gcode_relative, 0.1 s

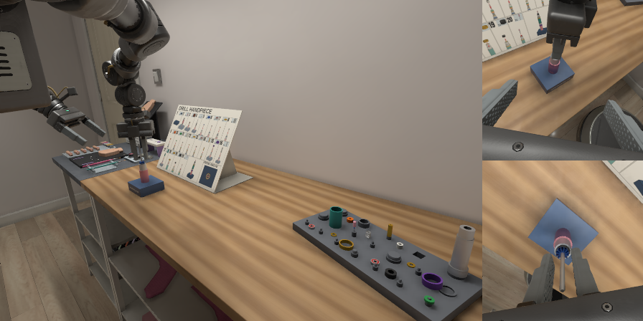R 589 -7 131, 0 0 -100, 30 -95 0, 23. L 542 130 210, 13 -72 -68, -98 -18 0, 110. Camera -221 -543 390, 93 21 -31, 20 -98 -5

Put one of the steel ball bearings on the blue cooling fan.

T1 G91 G1 X-0.1 Y0.0 Z16.2
